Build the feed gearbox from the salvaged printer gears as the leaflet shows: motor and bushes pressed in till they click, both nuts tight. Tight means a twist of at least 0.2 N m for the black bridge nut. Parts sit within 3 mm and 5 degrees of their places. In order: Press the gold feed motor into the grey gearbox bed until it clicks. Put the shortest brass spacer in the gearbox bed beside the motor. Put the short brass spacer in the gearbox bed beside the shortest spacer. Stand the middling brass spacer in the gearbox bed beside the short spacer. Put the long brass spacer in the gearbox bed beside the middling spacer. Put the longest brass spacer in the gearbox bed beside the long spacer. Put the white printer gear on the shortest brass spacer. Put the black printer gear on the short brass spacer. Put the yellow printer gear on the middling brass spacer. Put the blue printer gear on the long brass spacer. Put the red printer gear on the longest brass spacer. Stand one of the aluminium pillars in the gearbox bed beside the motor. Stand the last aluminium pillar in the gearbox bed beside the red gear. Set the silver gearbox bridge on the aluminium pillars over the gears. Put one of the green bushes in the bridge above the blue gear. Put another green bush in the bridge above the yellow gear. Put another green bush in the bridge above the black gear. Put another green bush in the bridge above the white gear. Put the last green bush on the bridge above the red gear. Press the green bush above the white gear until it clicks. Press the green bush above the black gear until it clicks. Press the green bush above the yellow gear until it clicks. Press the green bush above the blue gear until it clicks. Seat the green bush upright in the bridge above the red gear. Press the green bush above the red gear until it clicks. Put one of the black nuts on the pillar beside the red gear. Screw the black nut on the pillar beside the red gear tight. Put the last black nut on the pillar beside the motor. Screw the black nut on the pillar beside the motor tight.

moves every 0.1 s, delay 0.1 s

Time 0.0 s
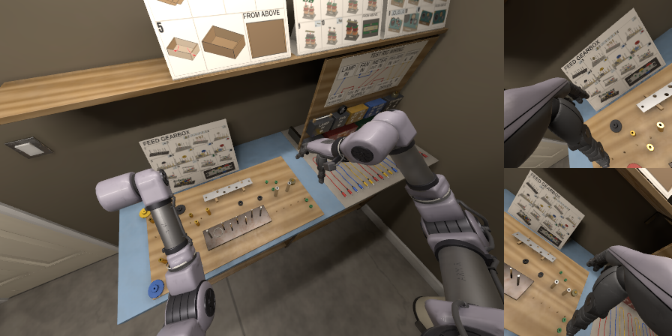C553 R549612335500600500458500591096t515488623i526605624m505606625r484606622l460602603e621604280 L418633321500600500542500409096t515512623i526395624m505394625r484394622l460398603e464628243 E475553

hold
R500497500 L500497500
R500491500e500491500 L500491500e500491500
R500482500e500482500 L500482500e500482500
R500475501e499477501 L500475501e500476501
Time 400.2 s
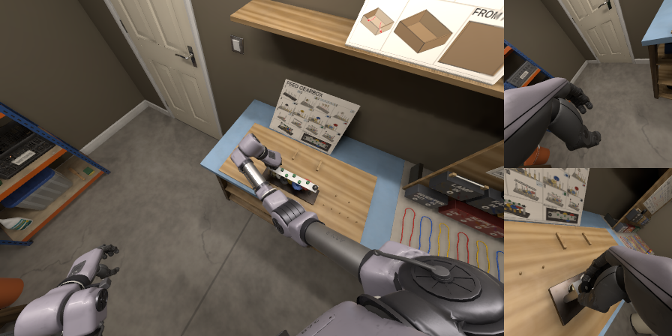C562 R524686356499600501600501493017t514529625i522562625m505561625r488542556l472540551e530635279 L381666248500600500549500413044t515482624i523424626m505424625r487424622l466423609e424638154 E471562

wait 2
R502500501
Rt502514496i500495498m500494497r500501500
Rt501505499i500498499m500498499
R502499501500499500500t500499500i500501500m500501500r500499500
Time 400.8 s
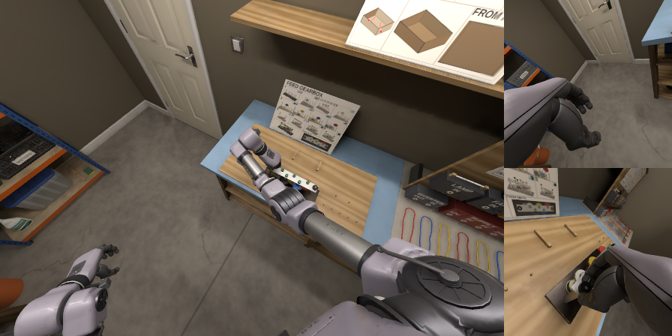C562 R524686356500600500596500474018t514529625i522562625m505561625r488542556l472540551e528628287 L381666248500600500549500413044t515482624i523424626m505424625r487424622l466423609e424638154 E471562

R502497501500498500500r500499500
R501494501500495500500i500501500m500501500
R500494501500478500500t500501500i500502500m500501500
R500496500500459500500t501499499i500504500m500503500
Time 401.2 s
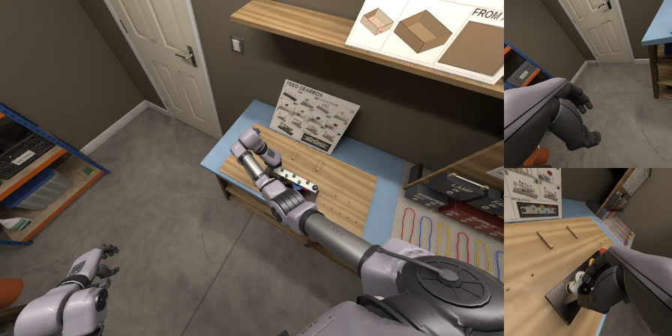C562 R524684356499600500598501480022t514526625i522563625m505563626r488542556l472540551e528629286 L381666248500600500549500413044t515482624i523424626m505424625r487424622l466423609e424638154 E471562

R500499498500447499500t501495500i501506501m500509500r500499503l500499502
R499500499501445500500t501496500m500507500r500499505l500499504
R499500500501446500500t500498500i500503500r500499507l500499504
R499500500501445500500r500499506l500499505
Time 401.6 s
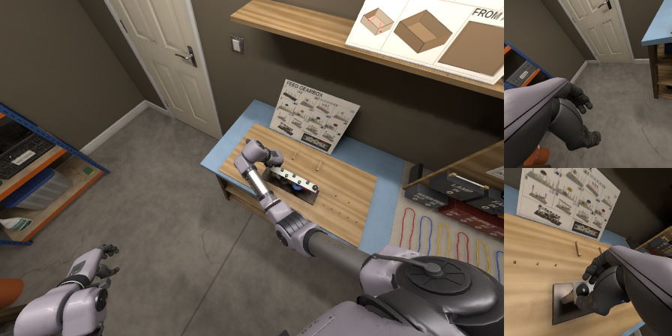C562 R524684356499600499587501550031t515523625i522569626m505570626r489541560l473539554e533641271 L381666248500600500549500413044t515482624i523424626m505424625r487424622l466423609e424637154 E471562

R499500500501445500500r500500505l500499504
R500500499501445500500
R500500499501444501500l500499502
R500500500501444501500
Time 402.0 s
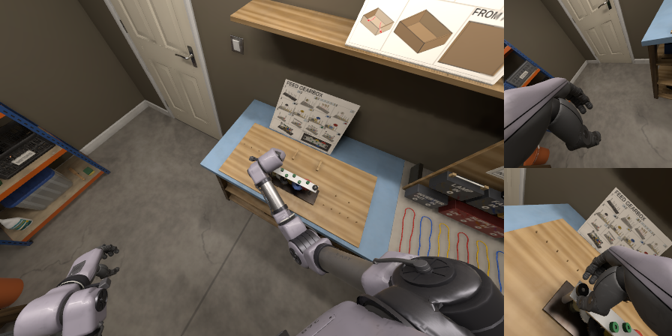C562 R524684356501600499526501597031t515523624i523570625m505570626r489540566l473538559e544649258 L381666248500600500549500413044t515482624i523424626m505424625r487424622l466423609e423637154 E471562

R500500500501445501500
R499500499501445501500
R499499499500445501500
R500499499500444501500
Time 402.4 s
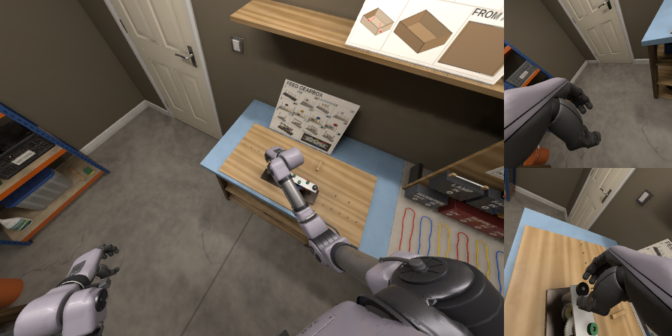C562 R523684356501600500451500587031t515523624i523570625m505570626r489540566l473537560e561651260 L381666248500600500549500413044t515482624i523424626m505424625r487424622l466423609e423637154 E471562

R500499500500445502500
R500499500499445502500
R500499500499444501500
R500499500499445501500
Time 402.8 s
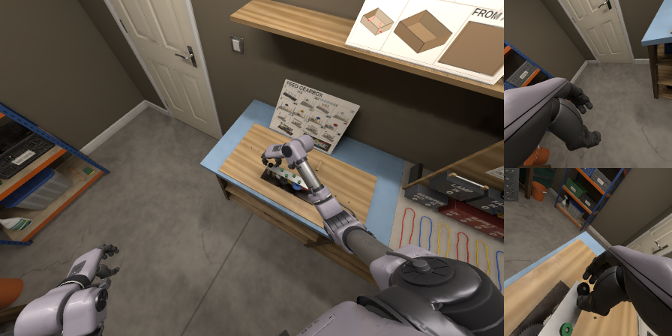C562 R524684355501600501404501527031t515523624i523570625m505570626r489540566l473537560e574645274 L381666248500600500549500413044t515482624i523424626m505424625r487424622l466423609e424637154 E471562

R501499500499445501500
R501499501499445501500
R500499500499444501500
R499499499499448500500
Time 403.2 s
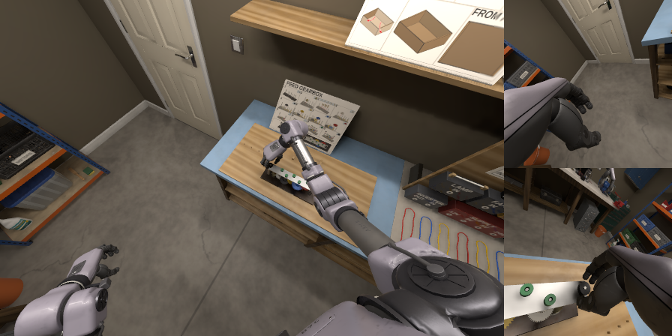C562 R524684356500600501412500452031t515523624i523570625m505570626r489540566l473537560e565635291 L381666248500600500549500413044t515482624i523424626m505424625r487424622l466423609e424638154 E471562

R498502499499465500500
R499507499
R501507499500497499500
hold
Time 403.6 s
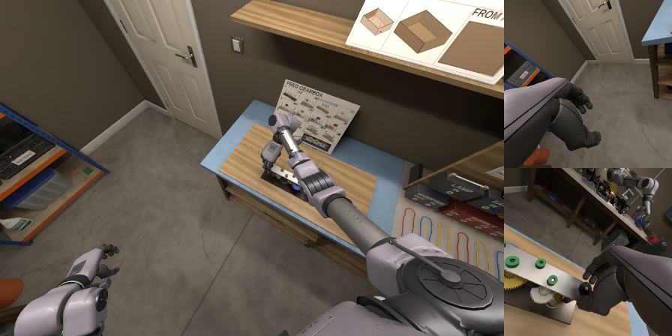C562 R524686355499600500438500421031t515523624i523570625m505570626r489540566l473537560e552625300 L381666248500600500549500413044t515482624i523424626m505424625r487424622l466423609e424638154 E471562

hold
hold
R500500500500502500500t500502500i500499500m500498500
Rt500505500i500496500m500494500
Rt500505500i499492500
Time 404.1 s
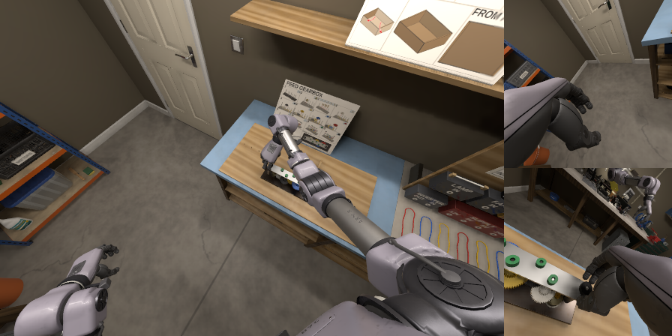C562 R524686355500600500438500421031t515524624i523570625m505570626r489540566l473537560e551625300 L381666248500600500549500413044t515482624i523424626m505424625r487424622l466423609e424638154 E471562

R500500500500499500500t500505500i500496500m500494500
Rt500505500i500496500m500495500
R500500500500503500500i500497500m500499499
R500500500500522500500t501505498m500497498
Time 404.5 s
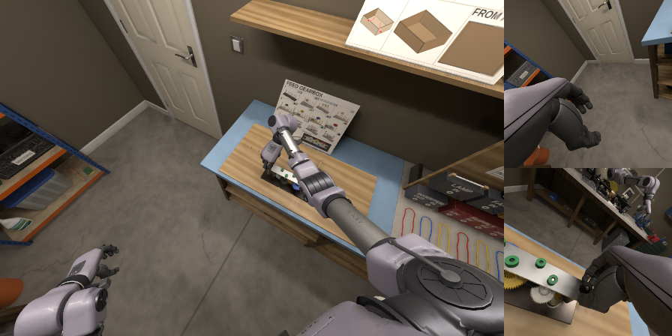C562 R524686355500600500438500421020t515529625i522564625m505564626r489540566l473537560e552626300 L381666248500600500549500413044t515482624i523424626m505424625r487424622l466423609e424638154 E471562

R500501500500542500500t501511496i500495498m500493496r500500497l500500498
R500501500500552500500t502516494i499492497m500491496
R499500500500555501500t502515495r500500497l500500497
R499500500500556501500r500500497
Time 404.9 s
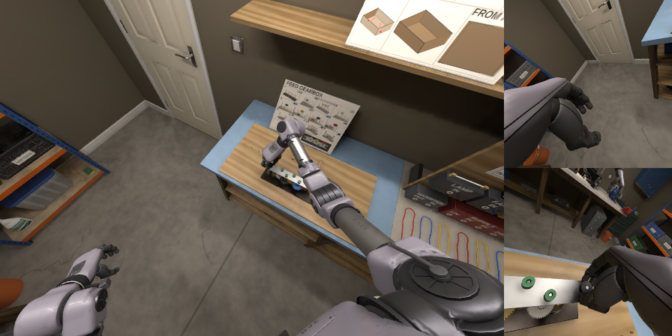C562 R524686355501600500409501459018t515531624i522563625m505564625r489541564l473537558e563635291 L381666248500600500549500413044t515482624i523424626m505424625r487424622l466423609e423637154 E471562

R500500501500555501500l500500498
R499500501500556501500r500500497l500500498
R500500501501555501500r500500497l500500498
R500500501501556500500
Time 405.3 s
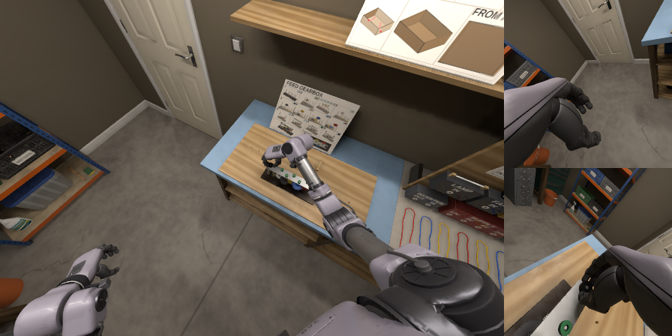C562 R524686355500600499407501536017t515531624i522563625m505563625r489541561l473537556e573645274 L381666248500600500549500413044t515482624i523424626m505424625r487424622l466423609e423637154 E471562

R500500502501555500500t501515496m500492498r500501497l500501498
R500500502500555500500
R501500502500554499500
R501500502500555498500r500501499l500501498
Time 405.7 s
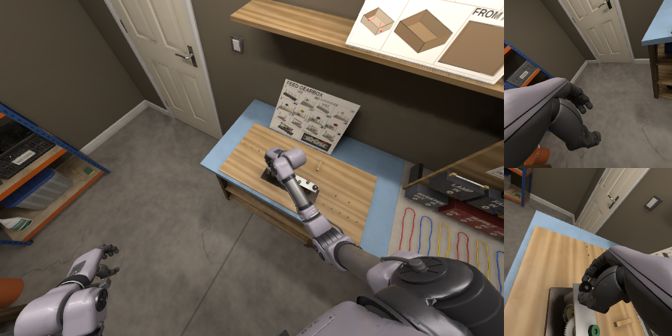C562 R523686356499600499459500591017t516530624i522563625m505563625r488541557l473538553e562651260 L381666248500600500549500413044t515482624i523424626m505424625r487424622l466423609e424638154 E471562

R501500501500556498500
R501500501500556499500
R501500501500554499500
R502500501500554499500t500516495m500494498r500501499l500501499
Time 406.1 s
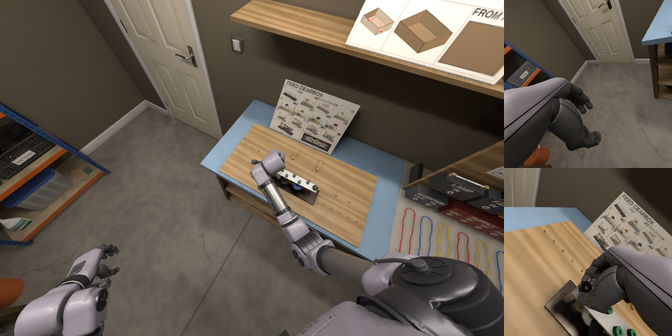C562 R523686356499600500537501593017t515530624i522562625m505562625r488542556l473539551e545649258 L381666248499600500549500413044t515482624i523424626m505424625r487424622l466423609e424638154 E471562

R502500501500554499500
R502500501499554499500
R502500500499555499500
R502500500499556499500
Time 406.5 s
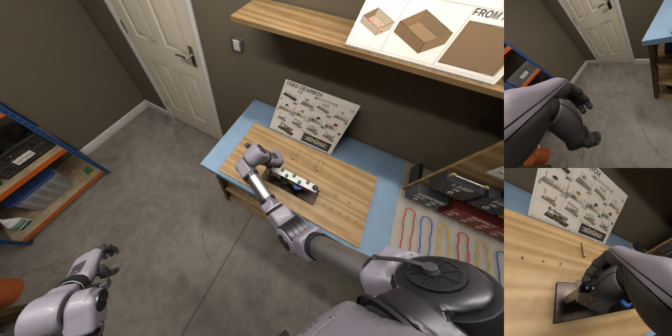C562 R524686356499600501591501541017t514530624i522562625m505562625r488543555l472540551e533641270 L381666248499600500549500413044t515482624i523424626m505424625r487424622l466423609e424638154 E471562

R503500500499551500500
R502500499499533500500
R502500499
hold
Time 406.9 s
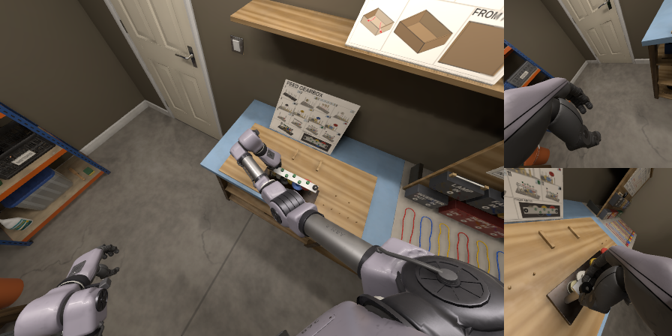C562 R524686356500600501597500475017t513530624i522562625m505563626r488543555l472540551e528629286 L381666248500600500549500413044t515482624i523424626m505424625r487424622l466423609e424638154 E471562

hold
Rt502513497i500496499m500495498
R502500500499498501500t501504499i500499499m500498499
R502497500t500499500i500501500m500501500
R501494500499495500500
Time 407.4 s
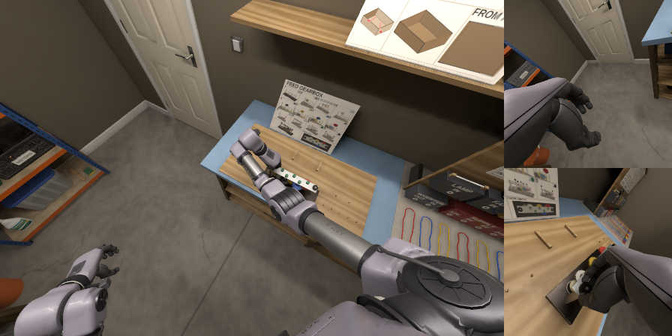C562 R524686356500600501597500474018t514529624i522562625m505563625r488543555l472540551e528628287 L381666248500600500549500413044t515482624i523424626m505424625r487424622l466423609e424638154 E471562

R500494500500477500500i500501500m500501500
R499497500500456501500t500500499i500502500m500501500
R500500498500444500500t500497500i500504500m500505500r500499503l500499502
R499500500500442500500t501495500i501506501m500506500r500499505l500499504
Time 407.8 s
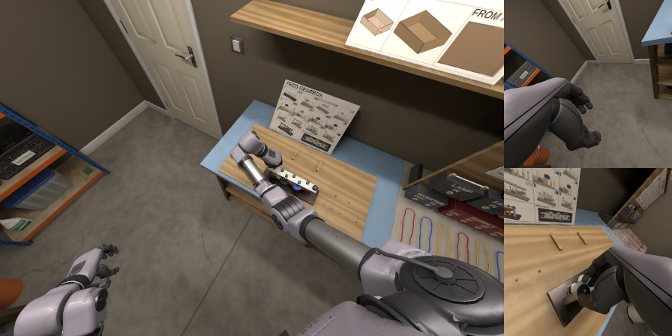C562 R524684356499600500600501506020t514528624i522563625m505564626r488543555l472540550e530635279 L381666248500600500549500413044t515482624i523424626m505424625r487424622l466423609e424638154 E471562

R499500500501442500500t501497501r500499505l500499505
R500500500501442500500r500499505l500499505
R500500499501442500500i500502500r500499505l500499505
R500500500501442501500r500499504
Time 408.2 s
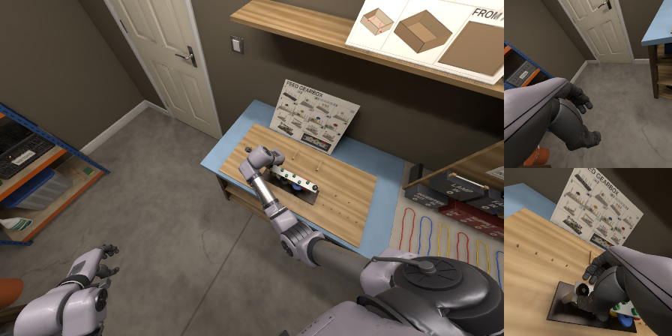C562 R524684356500600499564501577030t514524625i522569625m505569626r488542561l473539556e538647262 L381666248500600500549500413044t515482624i523424626m505424625r487424622l466423609e424637154 E471562

R500500500501441501500r500499503
R500500500501442501500r500499502
R499499500501441501500
R499499499501441501500
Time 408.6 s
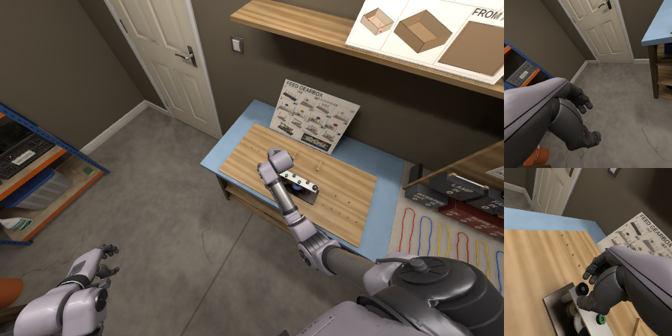C562 R524684356501600499488501599031t514524625i523570625m505570626r489540565l473538559e554651258 L381666248500600500549500413044t515482624i523424626m505424625r487424622l466423609e423637154 E471562

R499499499500440502500
R500499499500441502500
R500498500500441502500
R500498500499442501500
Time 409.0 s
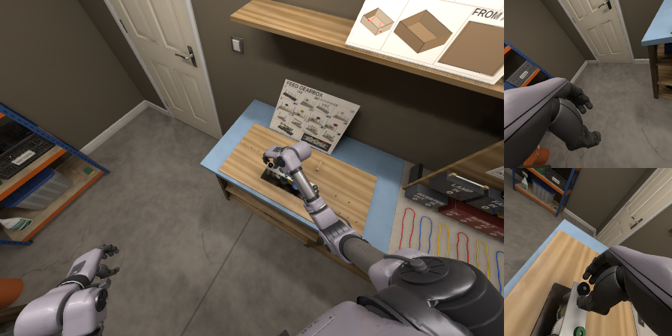C562 R524684356501600500418501558031t514524625i523570625m505570626r489540566l473538559e572648269 L381666248500600500549500413044t515482624i523424626m505424625r487424622l466423609e424637154 E471562

R500498500499442501500
R500498500499443502500
R500499500499443502500
R499499500499446501500
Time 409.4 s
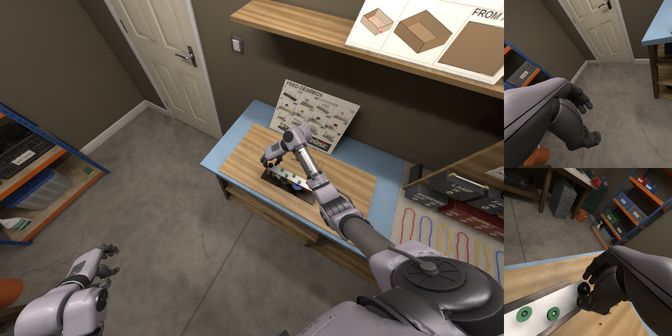C562 R524684355501600501402501479031t514524625i523570625m505570626r489540566l473538559e569638286 L381666248500600500549500413044t515482624i523424626m505424625r487424622l466423609e424638154 E471562

R498502500499464501500
R499506499500485500500
R501507499
hold
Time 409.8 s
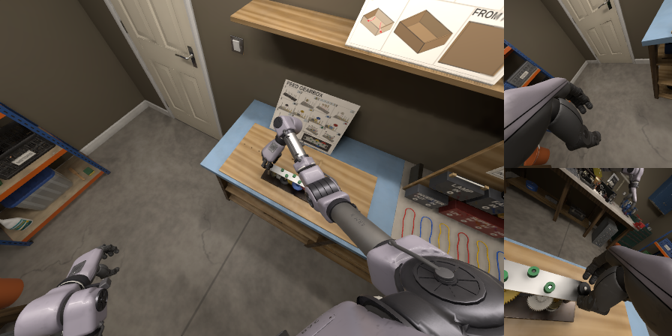C562 R524685355500600500425500434031t514524625i523570625m505570626r489540566l473538559e557630297 L381666248500600500549500413044t515482624i523424626m505424625r487424622l466423609e424638154 E471562

hold
hold
R499500500499501500500t501504500i500498500m500498500
R499500500500502500500t501507500i500495500m500494500
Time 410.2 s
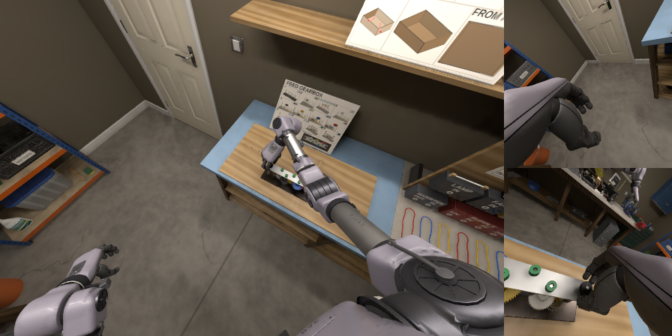C562 R524686355500600501425500434031t514524625i523570625m505570626r489540566l473538559e556630297 L381666248500600500549500413044t515482624i523424626m505424625r487424622l466423609e424638154 E471562

R500500500500501500500
R501500499500499500500t500506500i500495500m500494500
R500500500t500500499i500495500m500496500
R499500500500503500500t500503499i500499500m500498499
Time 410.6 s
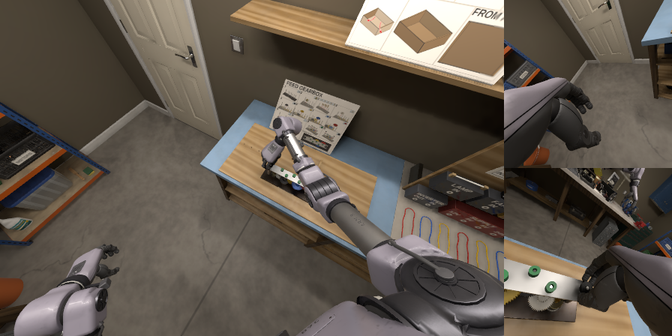C562 R524686355500600500425500434021t515529625i522565625m505565626r489540566l473538559e556630297 L381666248500600500549500413044t515482624i523424626m505424625r487424622l466423609e424637154 E471562

R499500500500523500500t501509497i500498499m500496498r500500499
R500501500500544500500t501517495i500496498m500494497r500500497l500500497
R500501499500556501500t501520494i499492498m500492497
R500500500500558501500t502518495i499492498r500500497
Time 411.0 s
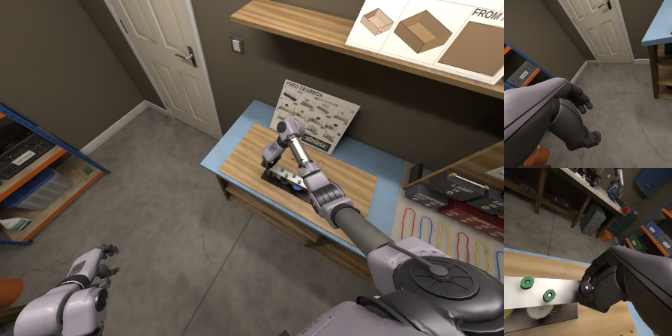C562 R524686355501600500408501460018t514530624i522564625m505563625r489540565l473538558e564635291 L381666248500600500549500413044t515482624i523424626m505424625r487424622l466423609e424637154 E471562

R499500500500558501500t503517495r500500497l500500498
R499500500500558501500m500492497l500500498
R499500500501559501500r500500497l500500498
R499500501501559500500
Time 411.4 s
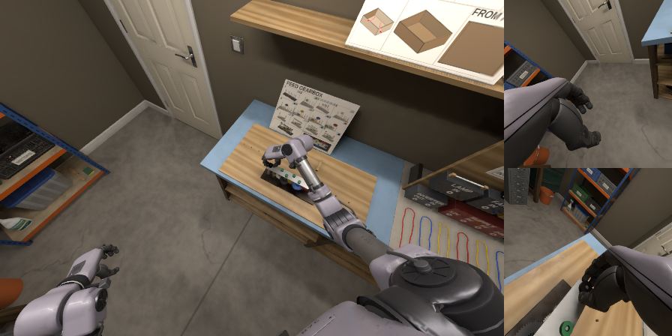C562 R524686355500600499408501540017t514531624i522564625m505563625r489540561l473538555e573645273 L381666248500600500549500413044t515482624i523424626m505424625r487424622l466423609e423637154 E471562

R499500501501559500500t503517495i499491497r500501497l500501498
R500500502500559499500
R500500502500559499500
R500500502500558499500m500493497r500501498l500501498
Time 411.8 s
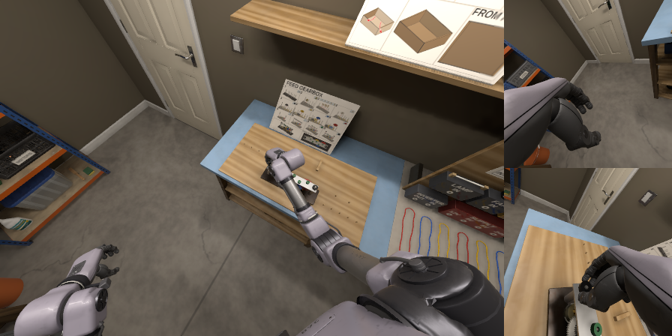C562 R524686356499600499467501594017t515531624i522564625m505562625r488541558l473539553e560651259 L381666248500600500549500413044t515482624i523424626m505424625r487424622l466423609e424638154 E471562

R500500501501558499500
R500500501500559498500
R501500501500559498500
R501500501500558498500
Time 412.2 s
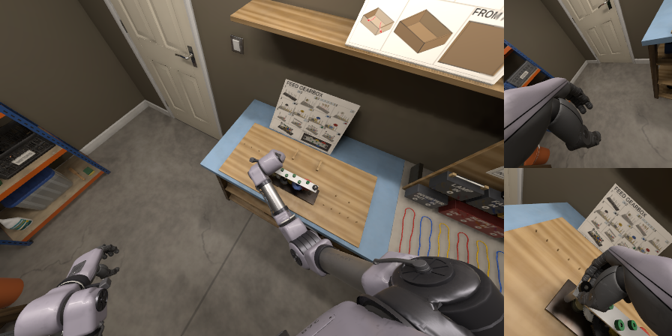C562 R524686356498600500548501588017t515530625i522563625m505562625r488542556l472540551e542649259 L381666248499600500549500413044t515482624i523424626m505424625r487424622l466423609e424638154 E471562

R501500501500559499500
R502500501499558499500
R502500501499559499500
R502500500499554499500
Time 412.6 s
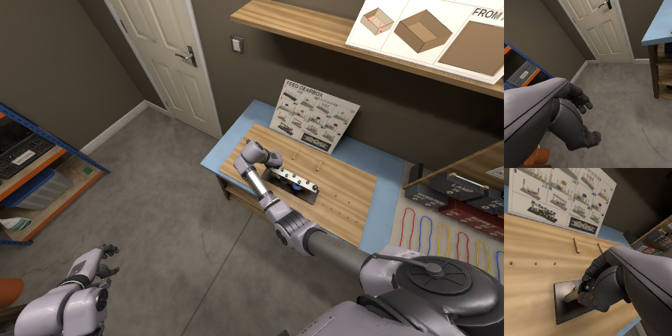C562 R524687356498600501597501525017t515530625i522563625m505562625r488542556l472540551e531639274 L381666248500600500549500413044t515482624i523424626m505424625r487424622l466423609e424638154 E471562

R502499500499535499500
R502499500499516499500
hold
hold
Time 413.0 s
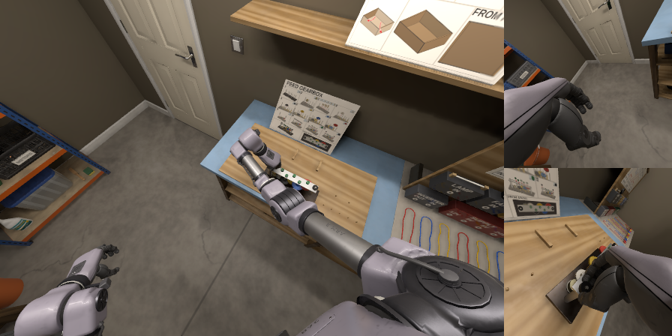C562 R524686356499600501596501473017t514530625i522563625m505562625r488542556l472540551e528628287 L381666248500600500549500413044t515482624i523424626m505424625r487424622l466423609e424638154 E471562

R502500500499498500500t503514496i500495498m500496498r500501500l500501500
R502499500t501505499i500498500m500498500l500501500
R502497500500498499500t500499500i500501500m500501500r500499500l500499500
R502494500500496499500r500499500l500499500
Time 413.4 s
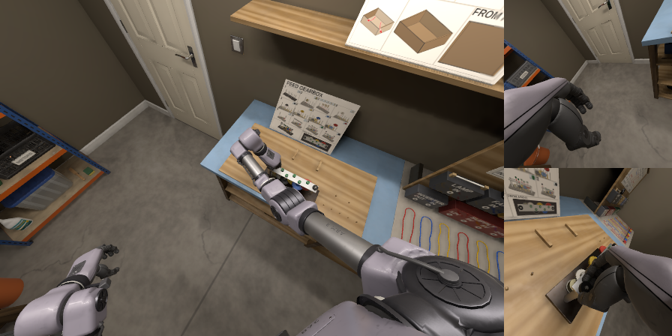C562 R524686356499600500597501474018t515530625i522563625m505562625r488543556l472540551e528628287 L381666248500600500549500413044t515482624i523424626m505424625r487424622l466423609e424638154 E471562

R501493501500478500500i500501500m500501500
R500495501500458500500t500501500i500502500m500501500
R500499499500447500500t500498500i500503500m500503500
R499500499500445499500t500494500i501506500m500506500r500499503l500499502
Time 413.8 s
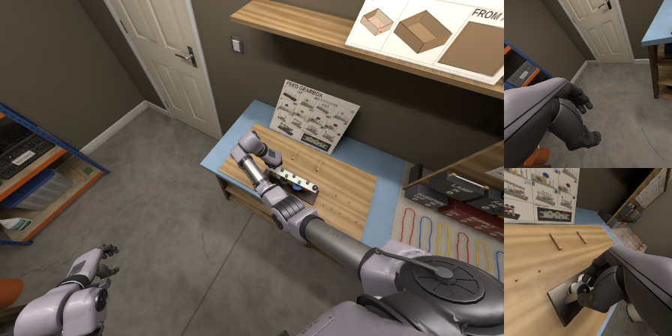C562 R524684356499600500600501504021t515528625i522565625m505563625r488542556l472539551e529635280 L381666248500600500549500413044t515482624i523424626m505424625r487424622l466423609e424638154 E471562

R499500500501445499500i500504500r500499505l500499504
R499501499501444500500t500497499r500499505l501498505
R500501499501444500500r500499506l500499505
R500500500501445500500m500501500r500500505l500500505
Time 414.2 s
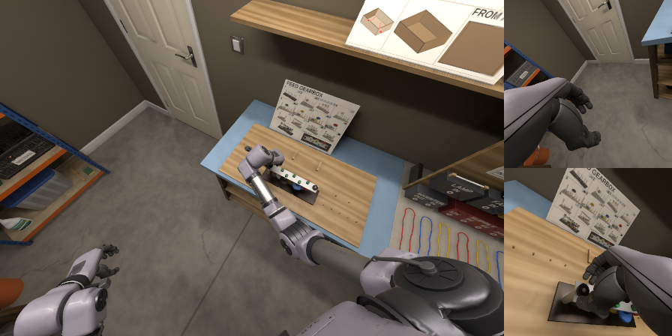C562 R524684356500600499568501573031t515523625i523569625m505569625r489540560l473538554e538646263 L381666248500600500549500413044t515482624i523424626m505424625r487424622l466423609e424637154 E471562

R500499500501445501500r500500504
R500499500501445501500l500500502
R500500499501445501500r500500501
R499500499500444501500
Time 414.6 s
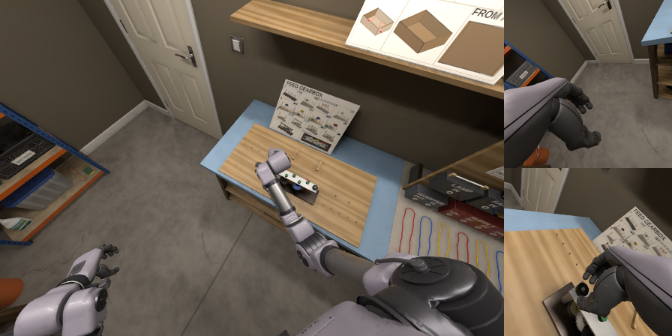C562 R524684356500600500497500600031t515523624i523569625m505570625r489540565l473538559e552651257 L381666248500600500549500413044t515482624i523424626m505424625r487424622l466423609e423637154 E471562

R500499499500445501500
R500499500500444501500
R500499500500444501500
R500499500499445501500
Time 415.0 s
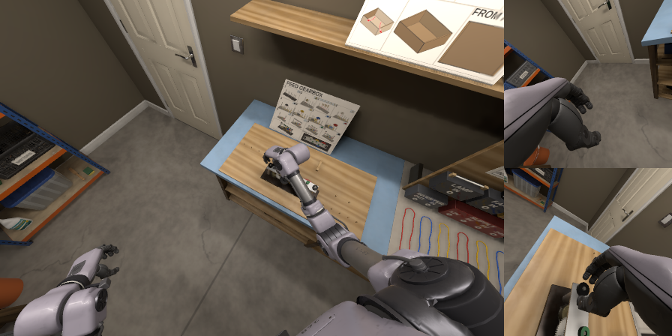C562 R524684355501600500427501568031t515523624i523569625m505570625r489540566l473538559e570649266 L381666248500600500549500413044t515482624i523424626m505424625r487424622l466423609e424637154 E471562

R501499500499445501500
R501499500499445501500
R500499500499443501500
R499499500499449501500
